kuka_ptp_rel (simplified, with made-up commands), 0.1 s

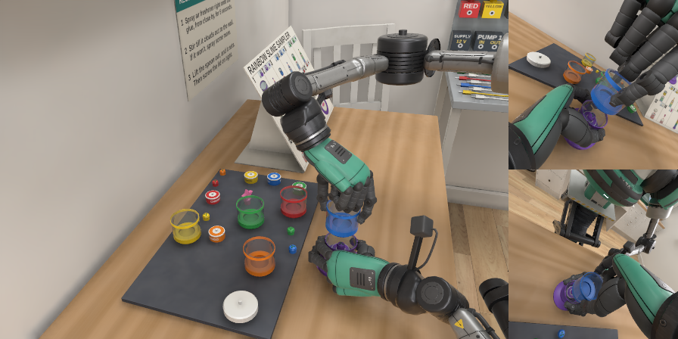R joints 94 37 -82 89 121 -99 -95, 443 -99 128, 0 0 -100, -87 48 -1, 33, tips 15 13 124, 14 77 125, 7 45 63, -11 43 56, -22 42 51. L joints 38 34 -68 115 -10 -31 129, 446 -115 39, 9 -93 -36, -99 -10 2, 40, tips 15 -16 124, 24 -70 125, 6 -74 125, -10 -43 55, -22 -42 51. Torso joints 195. Base. Camera 536 456 558, 9 -84 -53, -100 -7 -4

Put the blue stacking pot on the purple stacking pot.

R: PTP_REL {A1 -0.09, A2 -0.09, A3 -0.04, A4 -0.10, A5 -0.05, A6 -0.03, A7 -0.07}
R: GRIP(18.2)
L: GRIP(25.4)
L: SET_thumb({thumb_x 0.5, thumb_y -2.6, thumb_z -1.5})
L: SET_index({index_x -0.5, index_y 1.5, index_z -0.5})
L: SET_middle({middle_x -0.1, middle_y 1.0, middle_z 0.0})
